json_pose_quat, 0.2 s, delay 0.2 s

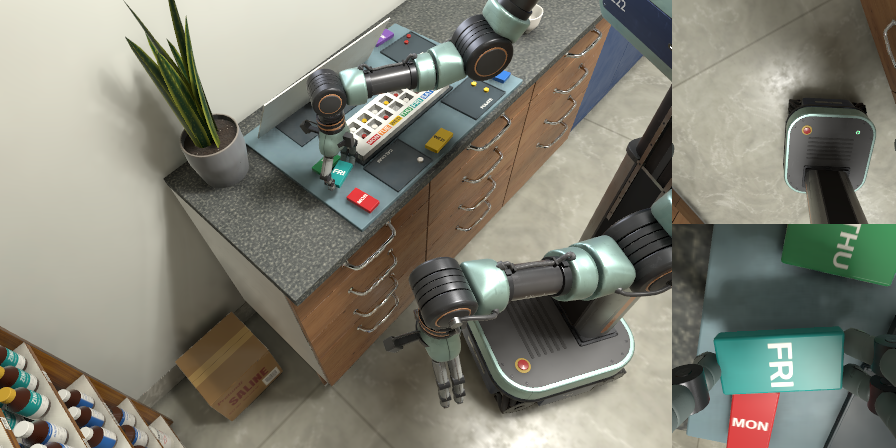R 565 -253 66, 1 0 -100, -66 -75 -1, 67, tips 0 -44 146, 12 40 147, -12 40 146. L 522 242 124, 0 0 -100, 0 -100 0, 126, tips 0 75 145, 12 -74 147, -12 -74 147. Base. Camera 651 485 918, -4 -57 -82, -96 25 -13
{"right": {"position": [0.565, -0.253, 0.066], "rotation": [0.002, -0.935, 0.355, -0.003], "gripper": 0.067, "thumb": [0.000, -0.044, 0.146], "index": [0.012, 0.040, 0.147], "middle": [-0.012, 0.040, 0.146]}, "left": {"position": [0.522, 0.242, 0.124], "rotation": [0.000, -1.000, 0.000, 0.001], "gripper": 0.126, "thumb": [0.000, 0.075, 0.145], "index": [0.012, -0.074, 0.147], "middle": [-0.012, -0.074, 0.147]}, "base": [0.000, 0.000, 0.000]}

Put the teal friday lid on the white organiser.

{"right": {"position": [0.505, -0.312, 0.081], "rotation": [0.002, -0.980, 0.197, -0.003], "gripper": 0.052, "thumb": [0.000, -0.029, 0.144], "index": [0.012, 0.028, 0.146], "middle": [-0.012, 0.028, 0.145]}}
